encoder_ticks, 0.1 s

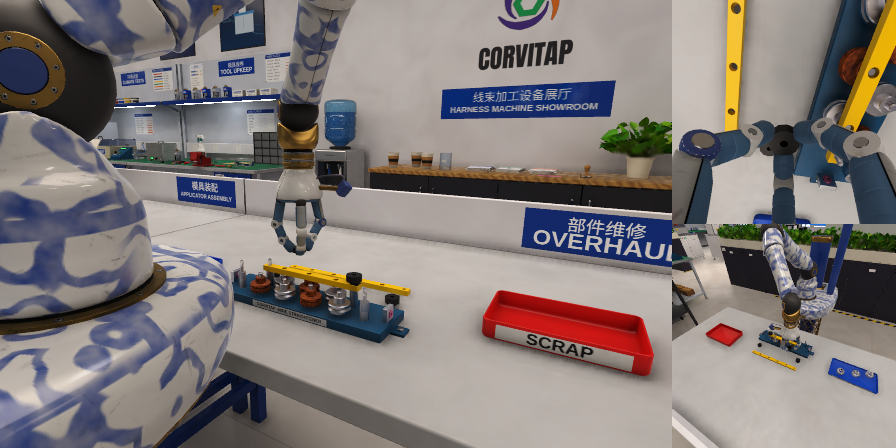R joints 28 51 51 107 -53 50 -110, 502 78 900, 0 0 -100, -94 33 0, 19, tips 0 -17 146, 15 9 145, -16 9 146. Torso joints 590. Base. Camera -94 -361 1111, 84 50 -22, 52 -86 0
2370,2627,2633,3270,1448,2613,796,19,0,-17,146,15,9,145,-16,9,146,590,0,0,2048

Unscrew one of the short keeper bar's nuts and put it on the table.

2342,2673,2587,3253,1403,2575,818,4,0,-4,139,-5,1,135,5,-3,133,589,0,0,2048
